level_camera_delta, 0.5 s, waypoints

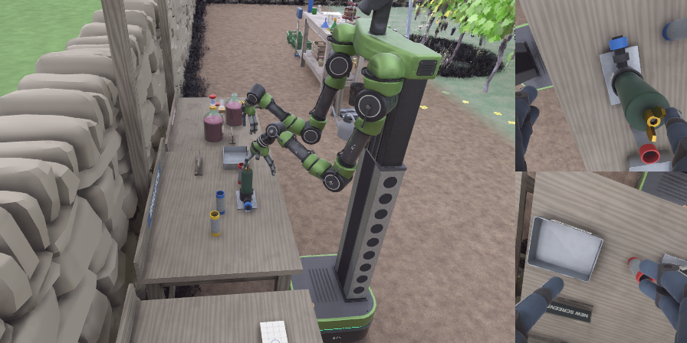R -15 922 1801, 0 100 0, 49 0 -87, 80, tips 0 -49 146, 12 48 147, -12 48 147. L 42 983 1481, 0 100 0, -98 0 22, 126, tips 0 75 145, 12 -74 147, -12 -74 147. Base. Camera 2016, 2 56 83, 100 -4 0

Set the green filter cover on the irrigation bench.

R500500500500500500501t500500500i500500500m500500500 L471503513500500500479t500486500i500513500m500513500 B500500500
